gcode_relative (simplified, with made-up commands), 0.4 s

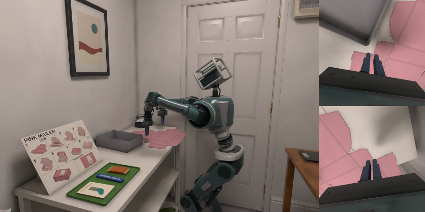R 621 -246 83, -2 4 -100, -5 -100 -4, 7. L 527 145 86, 10 -3 -99, 28 -96 6, 11. Base. Camera -405 1407 574, 53 -83 -17, -84 -54 -1

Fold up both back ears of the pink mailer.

T1 G91 G1 X2.2 Y-8.4 Z-4.3 A-2.0 B-0.5 C3.4 S0.0
T2 G91 G1 X2.1 Y3.3 Z-8.7 A3.0 B-0.3 C-2.8 S0.2
